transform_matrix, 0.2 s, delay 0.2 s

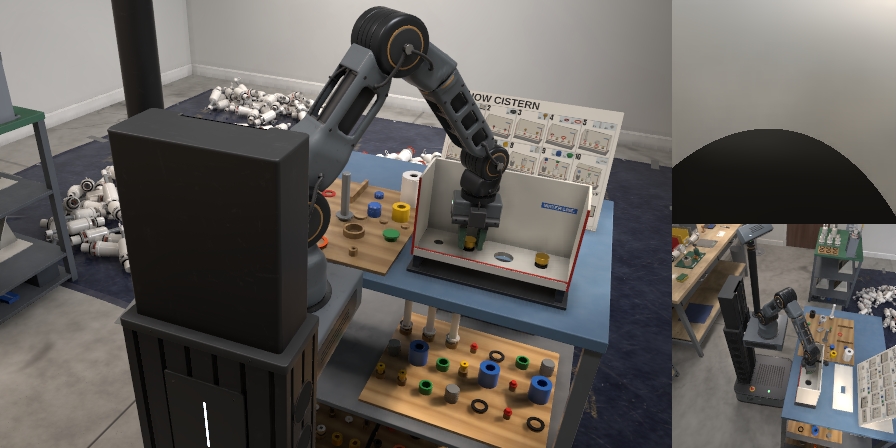R 375 -277 82, 1 0 -100, 23 -97 0, 27. Base. Camera -730 -365 701, 83 29 -48, 35 -94 3
matrix: 0.974 0.226 0.009 0.375 0.226 -0.974 0.000 -0.277 0.009 0.002 -1.000 0.082; gripper: 0.027
base: 0.000 0.000 0.000

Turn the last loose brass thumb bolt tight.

matrix: 0.856 -0.518 0.006 0.377 -0.518 -0.856 -0.006 -0.271 0.008 0.002 -1.000 0.082; gripper: 0.042
